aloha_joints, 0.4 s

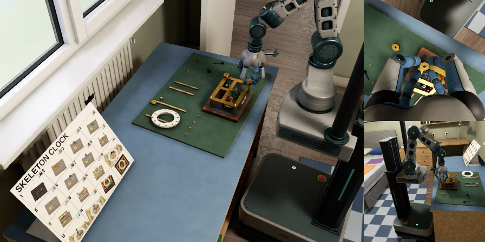R joints 78 -99 8 132 0 40 -55, 376 -58 112, 0 0 -100, 23 97 0, 31, tips 0 -25 157, 25 0 158, 0 25 157, -26 0 157. Torso joints 524. Base. Camera -13 1253 1139, 35 -62 -70, -87 -49 0
[1.355, -1.729, 0.137, 2.299, 0.003, 0.695, -0.967, 0.20, 0.000, -0.025, 0.157, 0.025, 0.000, 0.158, 0.000, 0.025, 0.157, -0.026, 0.000, 0.157, 0.524, 0.000, 0.000, 0.000]

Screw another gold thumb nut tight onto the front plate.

[1.299, -1.684, 0.109, 2.336, 0.009, 0.685, -1.810, 0.20, 0.000, -0.024, 0.157, 0.025, 0.000, 0.158, 0.000, 0.025, 0.157, -0.026, 0.000, 0.157, 0.524, 0.000, 0.000, 0.000]
